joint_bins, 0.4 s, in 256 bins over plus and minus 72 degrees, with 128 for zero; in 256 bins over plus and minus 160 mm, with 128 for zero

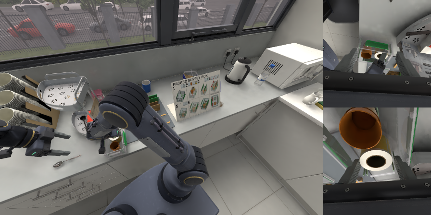R joints -51 52 -19 99 -35 37 90, 472 17 65, 34 -16 -93, 43 90 0, 71. L joints -4 23 -11 92 9 70 -106, 465 203 194, -5 -42 -91, 99 -12 0, 80. Torso joints 585. Base. Head -35 49. Camera 37 -44 697, 54 -38 -75, -58 -81 0

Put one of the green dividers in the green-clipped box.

130 115 127 121 134 147 123 164 128 128 128 128 128 128 128 185 128 128 128 128 128 128
